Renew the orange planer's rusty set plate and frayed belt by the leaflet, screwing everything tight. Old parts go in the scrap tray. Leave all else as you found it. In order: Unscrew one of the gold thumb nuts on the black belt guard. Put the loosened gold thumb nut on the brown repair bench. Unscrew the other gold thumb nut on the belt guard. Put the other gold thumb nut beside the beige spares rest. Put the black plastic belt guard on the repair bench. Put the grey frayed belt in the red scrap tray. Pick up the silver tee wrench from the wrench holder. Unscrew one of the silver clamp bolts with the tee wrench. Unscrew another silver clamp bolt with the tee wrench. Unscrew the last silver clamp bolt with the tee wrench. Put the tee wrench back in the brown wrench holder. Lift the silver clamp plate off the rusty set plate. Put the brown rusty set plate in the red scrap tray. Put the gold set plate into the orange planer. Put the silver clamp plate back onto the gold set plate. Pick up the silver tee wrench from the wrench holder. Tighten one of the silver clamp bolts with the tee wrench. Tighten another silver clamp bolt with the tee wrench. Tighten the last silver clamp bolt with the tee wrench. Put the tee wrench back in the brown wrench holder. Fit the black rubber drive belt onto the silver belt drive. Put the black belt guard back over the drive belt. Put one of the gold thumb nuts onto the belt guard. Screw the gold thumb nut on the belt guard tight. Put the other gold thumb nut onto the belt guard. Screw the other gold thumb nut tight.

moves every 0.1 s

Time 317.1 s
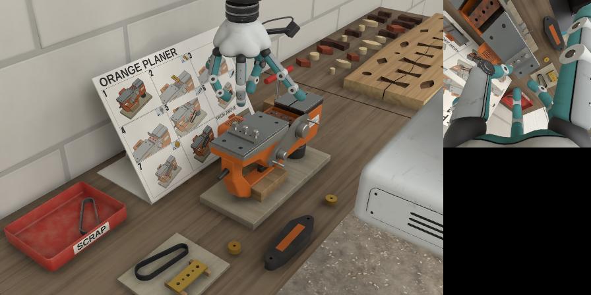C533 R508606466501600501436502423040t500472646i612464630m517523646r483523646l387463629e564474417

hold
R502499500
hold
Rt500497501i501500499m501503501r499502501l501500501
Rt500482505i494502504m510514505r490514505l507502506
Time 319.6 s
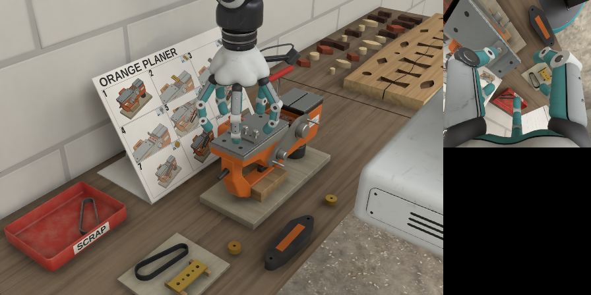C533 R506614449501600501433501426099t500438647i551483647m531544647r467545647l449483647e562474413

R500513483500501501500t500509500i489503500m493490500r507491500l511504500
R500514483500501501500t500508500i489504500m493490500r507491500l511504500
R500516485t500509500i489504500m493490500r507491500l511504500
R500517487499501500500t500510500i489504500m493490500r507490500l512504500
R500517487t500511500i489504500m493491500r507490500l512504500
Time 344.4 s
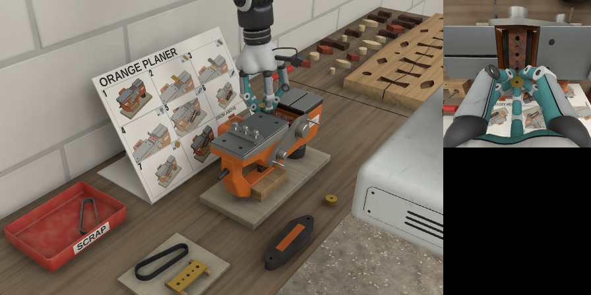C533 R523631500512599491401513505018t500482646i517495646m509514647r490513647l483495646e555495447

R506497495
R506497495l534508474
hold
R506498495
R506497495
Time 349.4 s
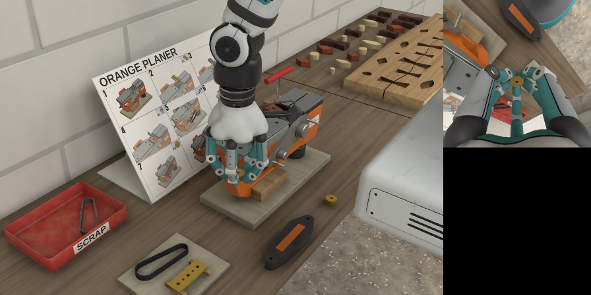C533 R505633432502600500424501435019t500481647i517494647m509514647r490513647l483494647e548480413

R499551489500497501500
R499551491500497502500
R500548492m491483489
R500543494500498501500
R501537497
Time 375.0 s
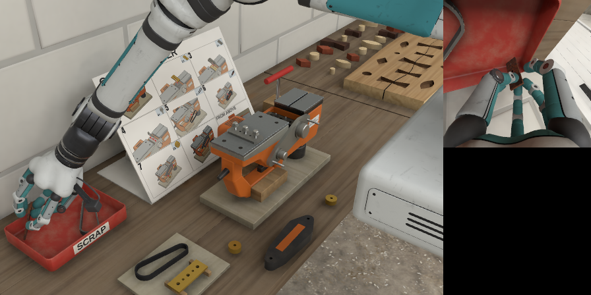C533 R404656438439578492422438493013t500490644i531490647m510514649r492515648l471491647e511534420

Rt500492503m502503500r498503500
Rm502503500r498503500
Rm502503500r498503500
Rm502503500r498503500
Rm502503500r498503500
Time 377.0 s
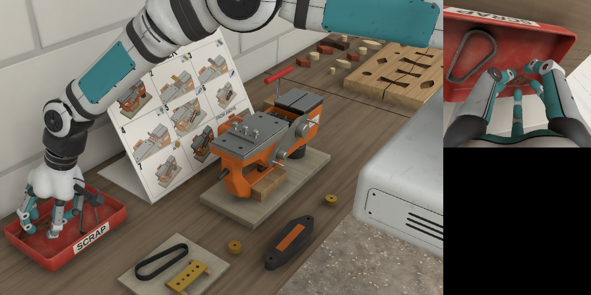C533 R411665439469595496406469487041t500484647i530491647m520528650r481529650l471491647e508543418

R508506501501500495500
R509505501
R509502501
R509496502m501501499r499500499
R509491501t500501499m502503499r497502499
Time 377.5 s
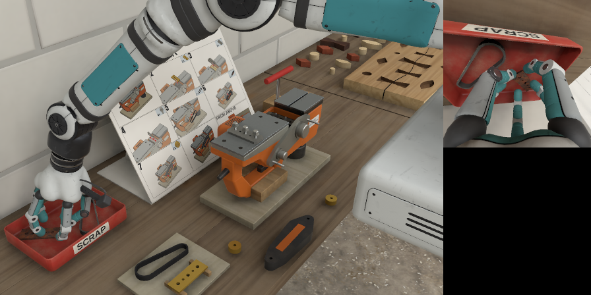C533 R415666440472596496405472487041t500484647i530491647m520528649r481529649l471491647e508543419

R506481500
R503468500m502503499r497502499
R501466500t500501500m501501499r499500499
R501474500
R502485500m499499499r500499499
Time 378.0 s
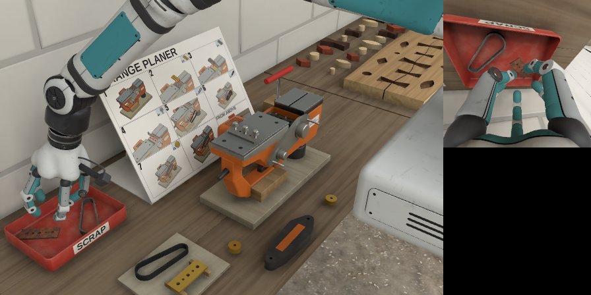C533 R416653440472596496405472487044t500486647i530491647m522531648r478530648l471491647e511531418

R501493500m499499499
hold
hold
hold
Rt500495502i505498502m502503501r498503501l495498501
Rt500476507i520493504m510514504r490514504l472490505
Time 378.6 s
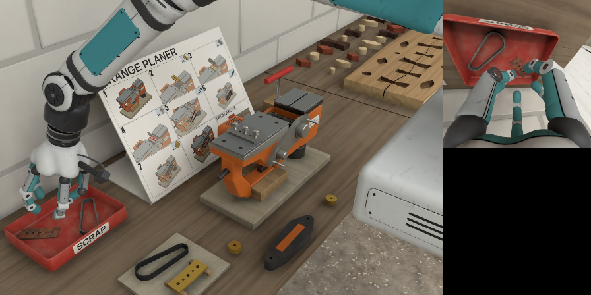C533 R416653440473596496405472487047t500483648i532490648m522531648r477531648l468490648e511530418

Rt500449506i558481498m521529503r479529503l447482500
Rt500437499i566478489m526536499r474536499l431477485
Rt500449493i559481479m522530496r478530496l444482479
hold
Ri516495488r495507497l487496491
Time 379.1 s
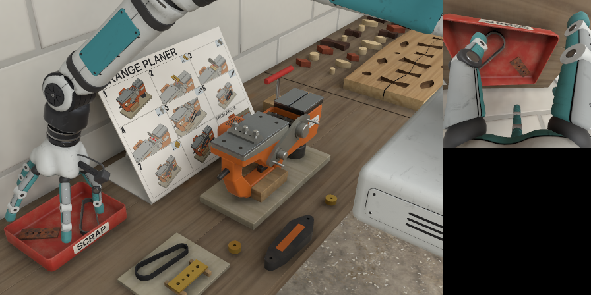C533 R416653440473596496405472487158t500413648i606466635m551571648r448571648l393465635e511530418

Ri507498494l494498494
Rt500501500
R506498498500502499500t500509500m498497500r502498500
R513497495499504498500t500512500m496494500r504495500
R523495489498507497500t500511500m494492500r506492500
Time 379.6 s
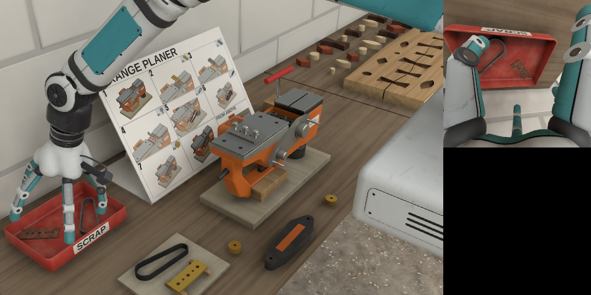C533 R419652438474597496404474491149t500420647i612464630m549568648r450568647l391465633e511528418

R534493483498512496500t500508499m494492499r506491499
R543492478497515495500t500506500m494492499r506491500
R546492477497516494500t500504500m494492499r506492500
R547492477497516493500t500504500m494492500r506492500
R547492476498516493500t500505500m494492500r507491500
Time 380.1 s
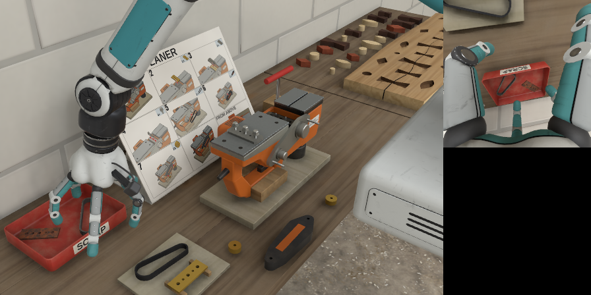C533 R442649427483599498403484520122t500430647i613464629m540555647r460555647l391465633e517511412

R547492476498516494500t500506500m494491500r507491500
R547493476498517494500t500507500m493491500r507491500
R548493477498517493500t500508500m493490500r507491500
R547492477499516493500t500508500m493490500r507490500
R547493477500516494500t500508500m493490500r507490500
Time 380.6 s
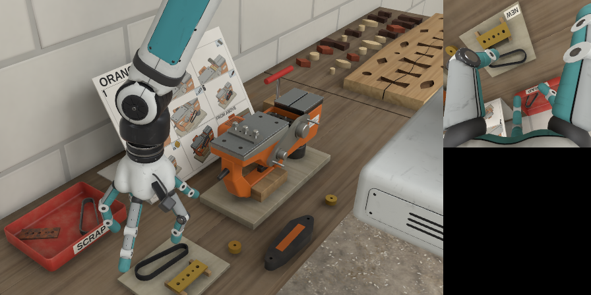C533 R467645414493600500413494549091t500441647i613464629m530541647r470541647l391465633e525498406

R547496476500517494500t500508500m493491500r507490500
R539509480499514494500t500508500m493491500r507490500
R526527488500509496500t500509500m493491500r507490500
R513533494500505498500t500510500m493490500r507491500
R505526498t500511500m493490500r507491500
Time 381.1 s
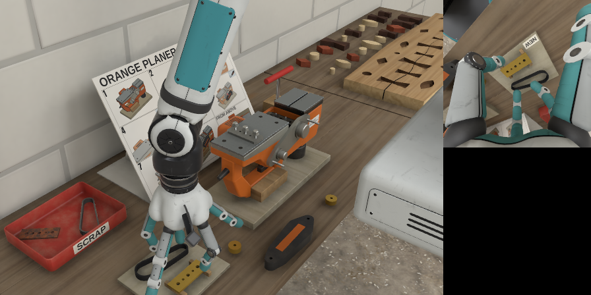C533 R482654407500600500423500564062t500453647i613464629m521529647r480528647l391465633e524498402

R502514500t500511500m493490500r507490500
Rt500511500m496494500r503495500
Rt500511500m497495500r503495500
Rt500511500m498496500r502497500
R501499500t500511500
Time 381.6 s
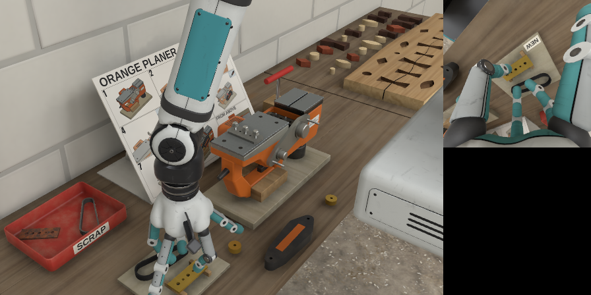C533 R482657407500600500423500564033t500472647i613464629m514518647r486519647l391465633e522501402

Rt500508497i499500501m495493497r505493497l497499497
Rt500501499i500499500m499500499r501499499l496499496
Rt500501500m500501500
Rl498499498
Rt500502501
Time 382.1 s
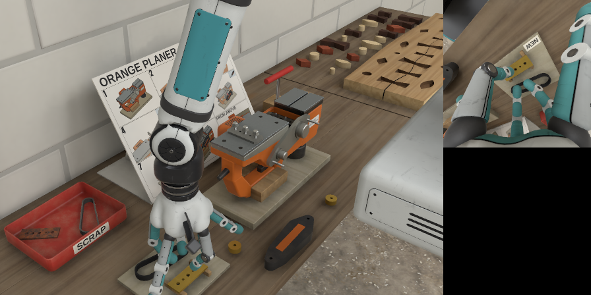C533 R482658407500600500423500564027t500478646i613463629m512517646r488517646l392465633e522501402

hold
hold
R502504500500499500500
R502509500l496499496
R502514501500499500500
R501515501l497499498
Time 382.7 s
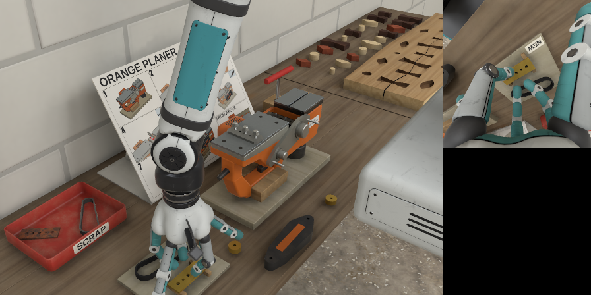C533 R482661407500600500422500563027t500479647i613463629m512517646r487517646l392465633e520504402

R501512501l495499496
R502508500l496499496
R502504500
hold
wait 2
Rt500504500m498497500r502498500
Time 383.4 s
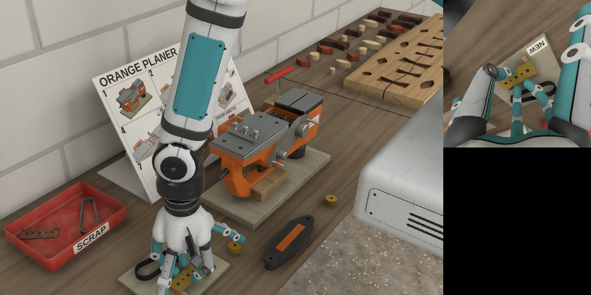C533 R482666407500600500422500563027t500479647i613463629m512517646r487517646l388464629e518507403

Rt500505500m497496500r502497500
Rt500505500m497496500r502496500
Rt500506500m500499500r503496500
Rt500505500r499500500
Rt500502499m498497499r501498499
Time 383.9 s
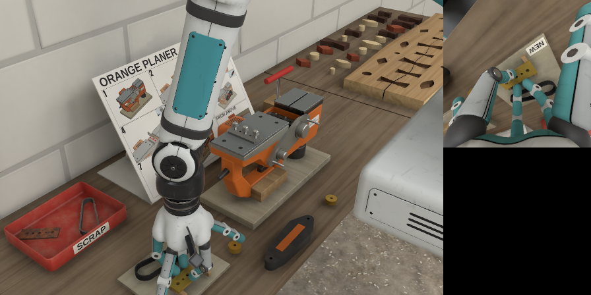C533 R482665407500600500422500563021t500485648i613463629m511516647r489516647l388464629e518507403

Rt500504496i498501501m496494497r503495497l503501503
Rt500506495i495502505m495492496r504493496l506502505
Rt500507496i494502505l506502505
Ri494502505l506502505
Ri492503506l506502505
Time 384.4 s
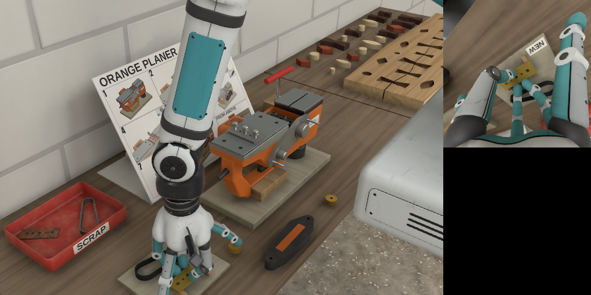C533 R482665407500600500422500563019t500484646i605466636m510515647r490515647l394465634e518507403

Ri496502503l506502504
Ri499501501l506502504
R501498500l506502504
R501496500l507502504
R501492500i501499499l507502504
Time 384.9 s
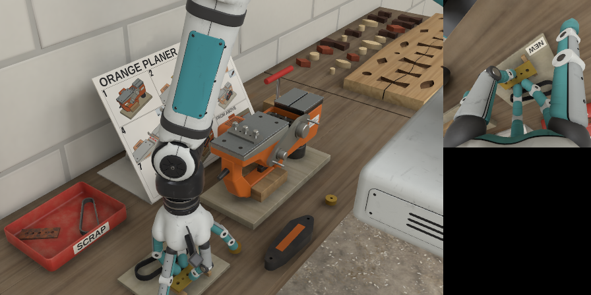C533 R482665407500600500422500563019t500483647i600468640m509515647r491515646l403468641e518507403

R502487500l507502504
R501483500
R501482500i501500499l504501502
R501487500
R501494500
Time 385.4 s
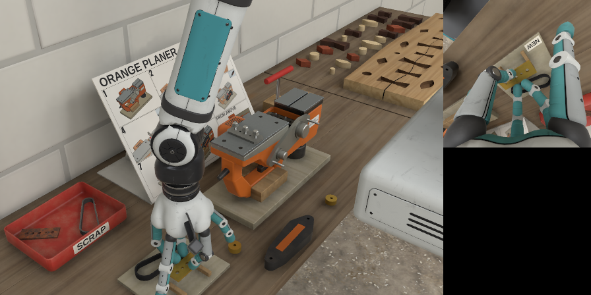C533 R482658407500600500422500563018t500483647i595469643m508515647r491515646l411471645e522501402

hold
hold
hold
R502491500
R502481500
R501469501
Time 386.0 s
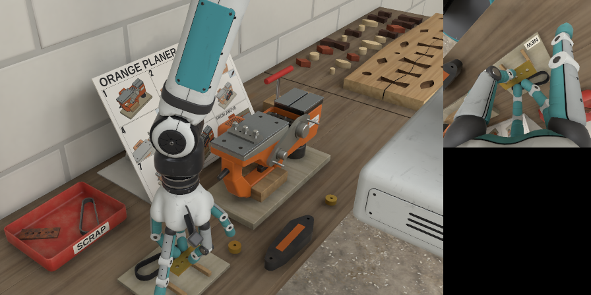C533 R482653407500600500422500563018t500483647i595469643m508515647r491515646l411471645e524498402

R501460501
R501456500
R501455500
R502455501
R503456503500498500500
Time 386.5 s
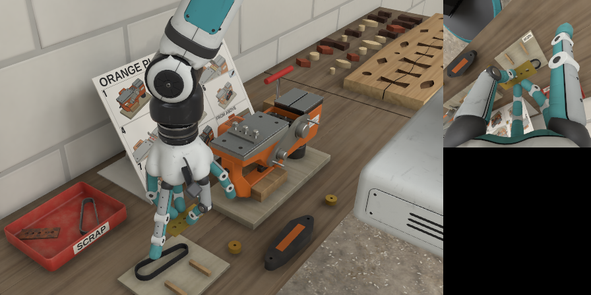C533 R482629407500600500422500563018t500483647i595469643m508515647r491515646l411471645e539484400

R507459510500494500500
R512464518500491499500
R516473527500487499500
R520483533500483499500
R523491536500480499500
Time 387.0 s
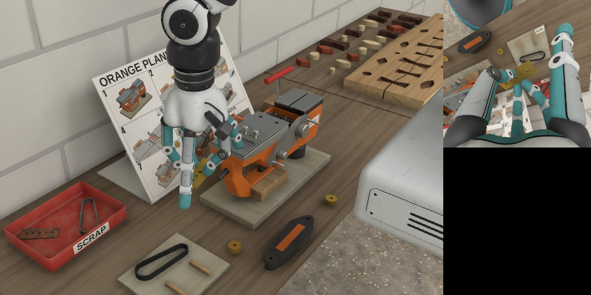C533 R490615420500600500410500543018t500483647i595469643m508515647r491515646l411471645e553476402

R523495538500480500500
R523498538500480500500
R523498538501480500500
R524498538501480499500
R524498538501480499500
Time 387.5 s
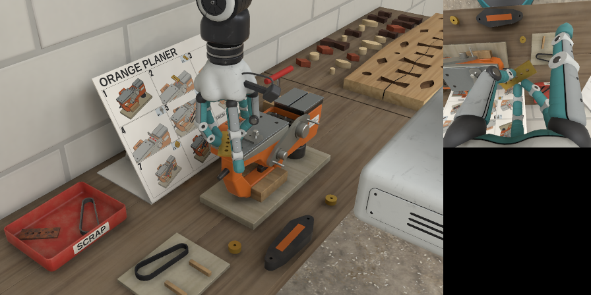C533 R501614441501600500400501507018t500483647i595469643m508515647r491515646l411471645e559474409

R523498538501480499500
R523497537501480500500
R524497538500480500500
R524498538500480499500
R524498538501479499500
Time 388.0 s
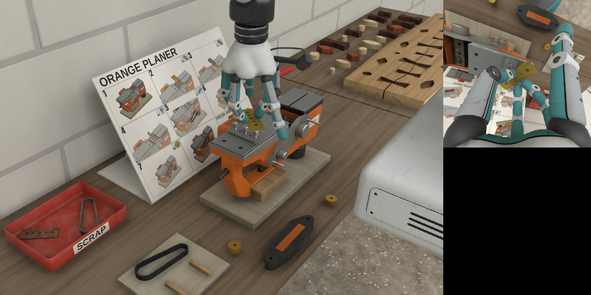C533 R512613459501600500404501473018t500483647i595469643m508515647r491515646l411471645e563474417

R523498538501479499500
R524497538501480499500
R524498538501480499500
R523497537500480500500
R523499537500480499500
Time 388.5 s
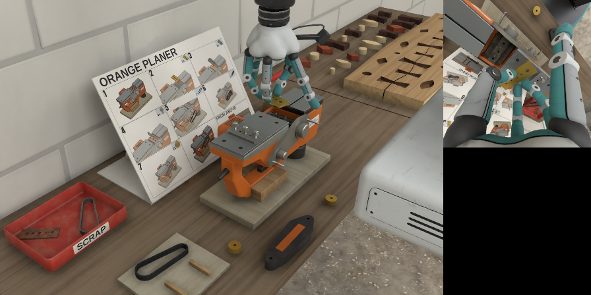C533 R525613482502600501423502437018t500483647i595469643m508515647r491515646l411471645e567476425

R522503536501481499500
R519509531501483500500
R512514518500490500500
R505516506
R501510500
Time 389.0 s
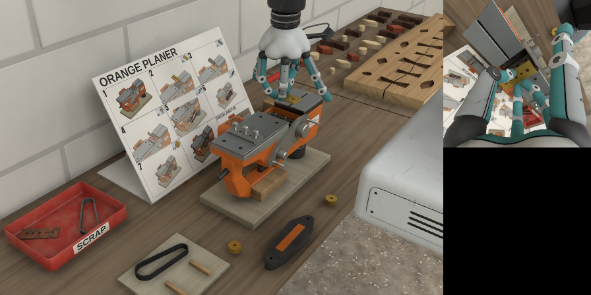C533 R531619492502600501437502423018t500483647i595469643m508515647r491515646l411471645e567480434

hold
R501499499501500500500
hold
hold
R500505499
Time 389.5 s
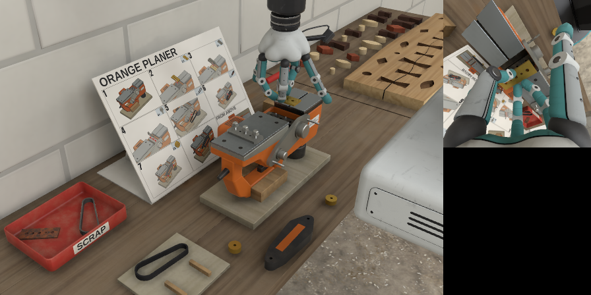C533 R531620492502600502437503423018t500483647i595469643m508515647r491515646l411471645e566480434

R500512498
R501517498
R501518498499500501500
R501515498
R500510499
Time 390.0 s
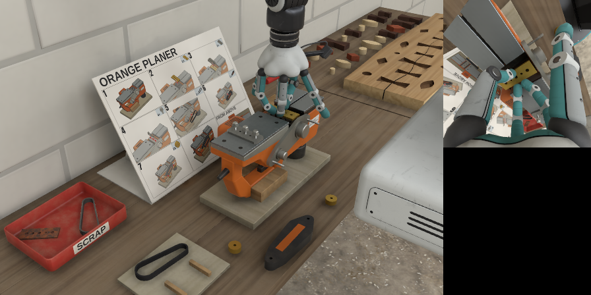C533 R531628492502600501437501423018t500483647i595469643m508515647r491515646l411471645e563484439

R500506499
R501504499
hold
R501500500
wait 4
R500500499
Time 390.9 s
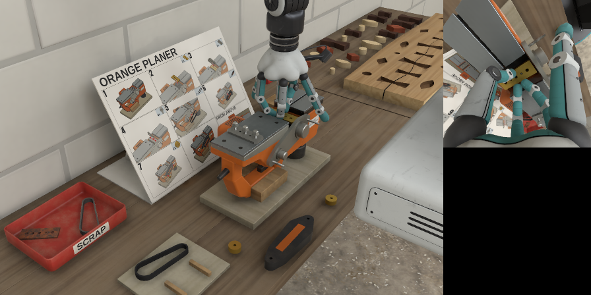C533 R531630492502600501437501423018t500483647i595469643m508514647r491515646l411471645e563485440

hold
hold
Rt500508496m498495497r502496498
Rt500505497i507498495m500497498r500498499l494498497
Rt500499498i513496491m503501499r497502500l485496491
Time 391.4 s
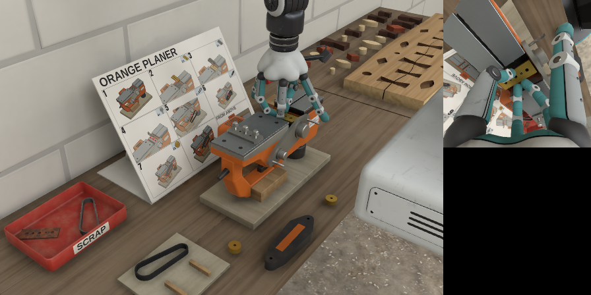C533 R531630492501600501437501423018t500482647i596469643m508514646r491514646l408470644e563485440

Rt500495499i518494485m505504500r495504501l482495489
Rt500495500m505505501r495505501l484495489
Ri510497491m505506502r495506502l489496491
Rm504506502r496506502
Ri506498494m504506502r496506502
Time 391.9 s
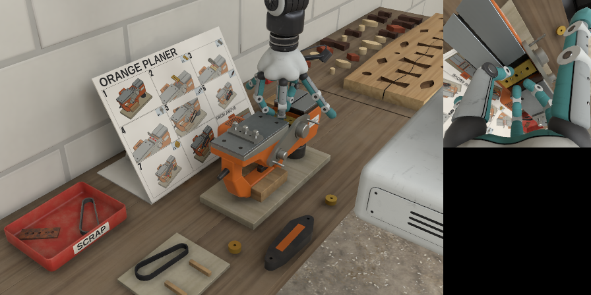C533 R531630492501600501437501423026t500477647i609465633m512516645r488516645l388464630e563485440

R500499498i504498496m504506502r496506502
R500498498m504507503r496507503
R500497498i504499496
R500494498r497506503
R500491498m502506502r498506502
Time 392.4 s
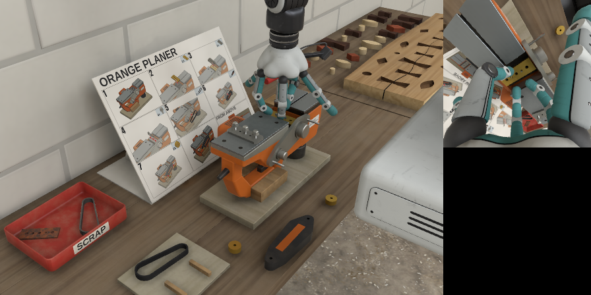C533 R531628492501600501437501423033t500477647i611464631m515520647r484519647l388463630e563485439

R501489498i502499498
R501486499m499500500r501501500
R501486500i503499497m498497499r502497499
R501488500m498496499r502496499
R501493499m498497499
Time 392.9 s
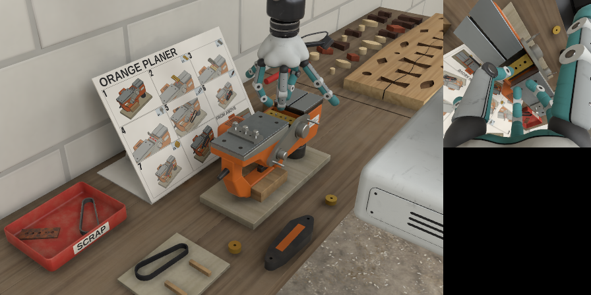C533 R531622491502600501437502423033t500477647i611464631m514520647r486520647l388463630e565482436

Rr501498499
R501499500
hold
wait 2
R500492499t500501500m499499500r501499500
R498484496
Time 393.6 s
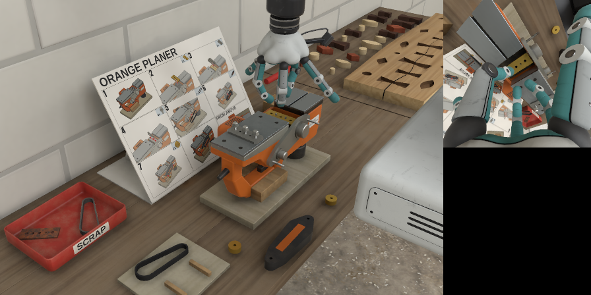C533 R530620491501600501437502423030t500477647i611464631m513519647r487519646l388463630e566481435

R488483483
R477486470500500501500
R470491462
R468495460
R469499460
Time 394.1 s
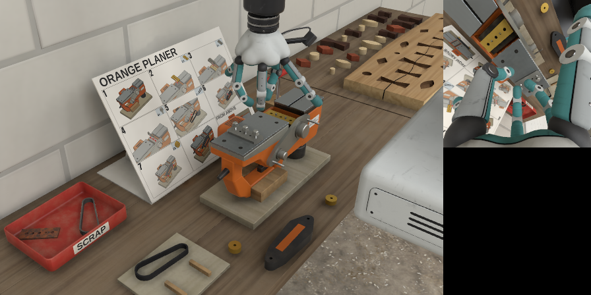C533 R517615474501600501437502423029t500478647i611464631m513518647r487518646l388463630e564477425

R472503463499500501500
R482508475
R492512489
R499508498
hold
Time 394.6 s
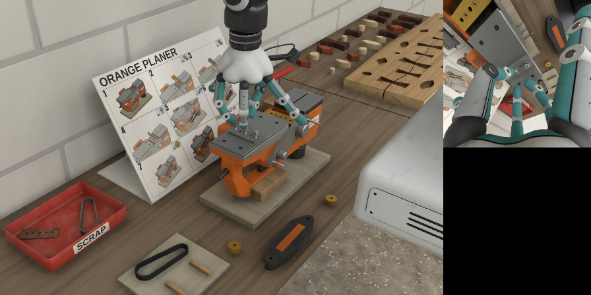C533 R509619465501600500437501423029t500478647i611464631m513518647r487518646l388463630e559478422

R502499500
hold
R502500500
R502504501
R502509501
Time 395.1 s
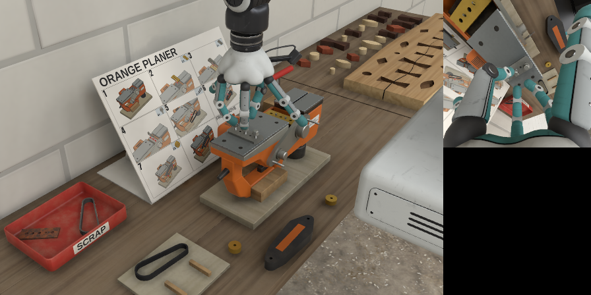C533 R510620465500600500437500423029t500478647i611464631m513518647r487518646l388463630e559478422

R502514500
R502515500
R501512500
R501508500
hold
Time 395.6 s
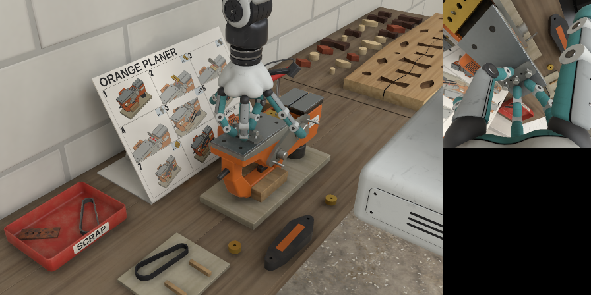C533 R510626466500600500437500423029t500478647i611464631m513518647r487518646l388463630e555481426

R502501500
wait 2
Rt500501500i501499498m499498500r501499500
Rm497495500r503496500
hold
Rm497495500r503496500
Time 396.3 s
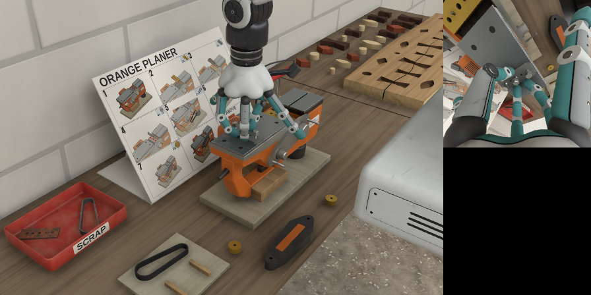C533 R510627466500600500437500423024t500478647i609464633m511516647r489516647l388463630e555481426

Rm496494499r503495500
Ri504499496m499498499r500499500
Rt500504498i503499497m498496497r501497498
Rt500508497i500501500m496494496r503496497l504501503
Ri497501503r503496497l507502506
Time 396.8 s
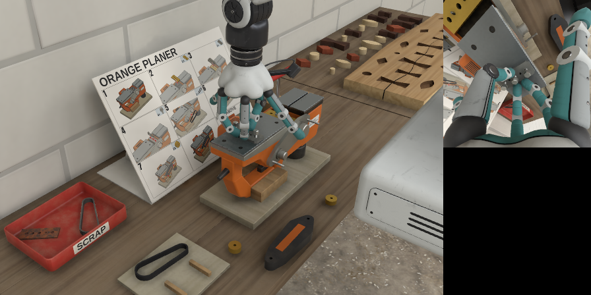C533 R510626466500600500437500423020t500480646i608465634m509514647r491514647l388464630e555481426

Rt500506497i495502504l508503507
Ri496501503l506502505
Ri496501503
Ri495502503l503501502
hold
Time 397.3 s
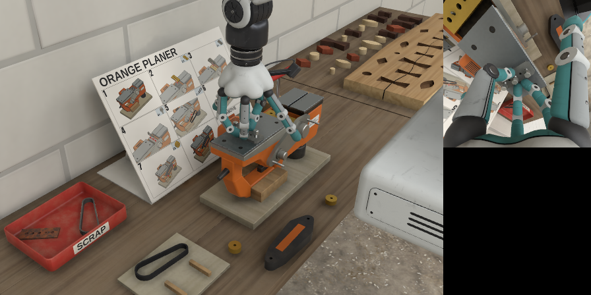C533 R510626466500600500437500423019t500480646i602467638m508514647r492514646l398467639e555481426

R501497500
R501494500i495501503l502501501
R501489500i494502503l503501502
R502485500
R501483500l503501502
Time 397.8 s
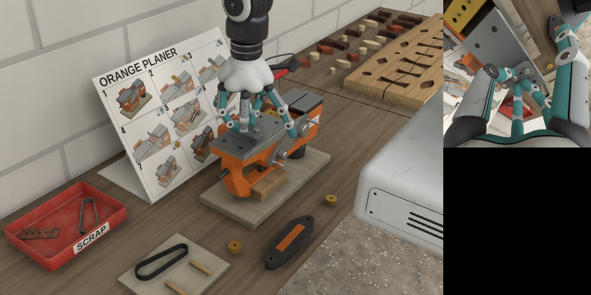C533 R510623466500600500437500423019t500480646i593470644m508513647r492514646l402468641e557479424

R501484500i496501502
R501489500
hold
hold
hold
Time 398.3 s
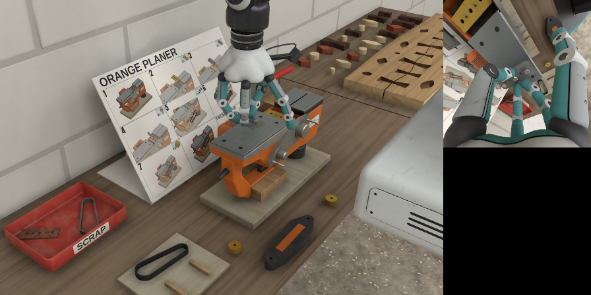C533 R510619465500600500437500423019t500480646i589471645m508513647r492514646l404469643e559478422

R506499506
R511499512
R516499518
R519499521
R520499522
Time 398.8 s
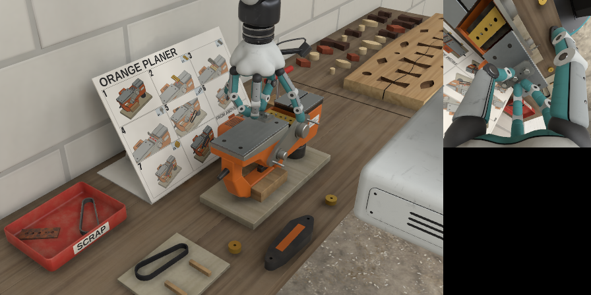C533 R517619474500600500437500423019t500480646i589471645m508513647r492514646l404469643e561478425

R520499522
R520500522
R520500522501500499500
R520499522
R519498522
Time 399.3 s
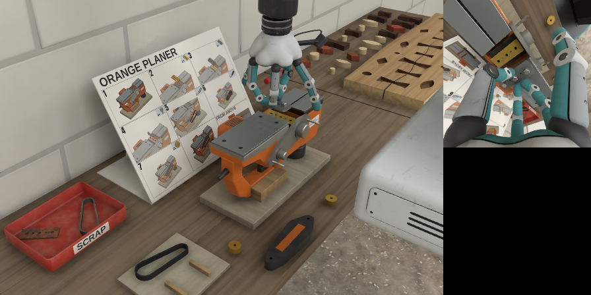C533 R527619486501600501437501423019t500480646i589471645m508513647r492514646l404469643e565479430

R517499519
R513499514
R508499507
R503499502
hold
hold
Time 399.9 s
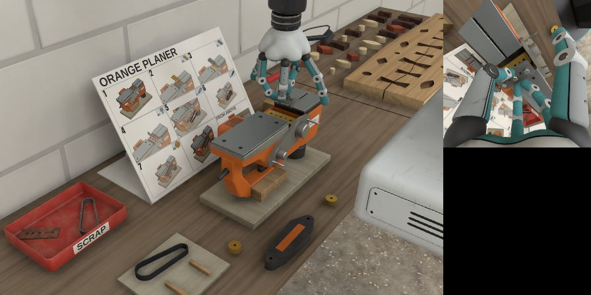C533 R531619491501600501437501423019t500480646i589471645m508513647r492514646l404469643e567480433

R501505499
R501512500
R501516500499499500500
R501517500
R501514500
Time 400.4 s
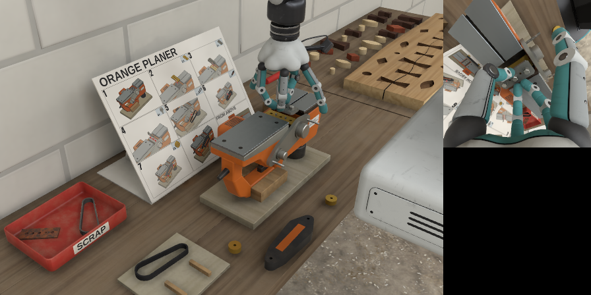C533 R531624491501600500437501422019t500480646i589471645m508513647r492514646l405469643e564483437

R501510499
R501505500
R501504499
R501503500
R501502500
